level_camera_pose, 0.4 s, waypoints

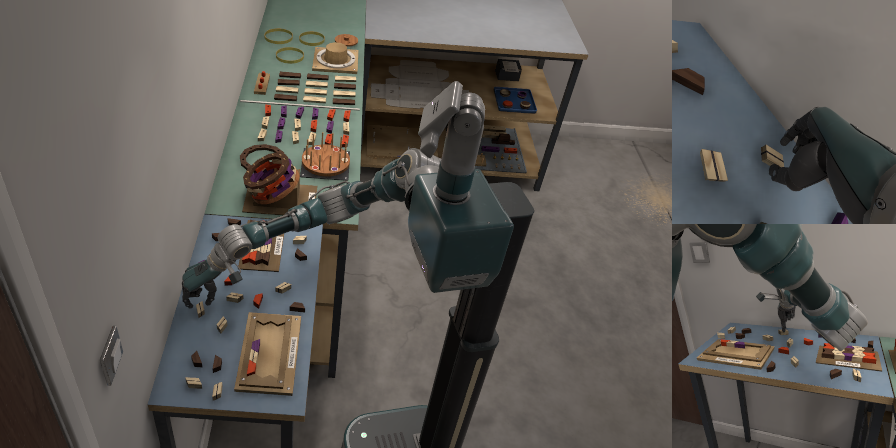R -301 1396 1203, -4 100 0, -95 -4 -31, 18, tips 15 23 125, 15 70 126, 7 43 74, -10 41 66, -22 39 60. Base. Camera 1433, 4 67 74, 100 -5 0
R425849551496600500405496469018t500500500i500500500m500500500r500500500l500500500 B500500500

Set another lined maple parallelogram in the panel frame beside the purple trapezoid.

R425852550496600500405496469008t500507500i501490500r500500499
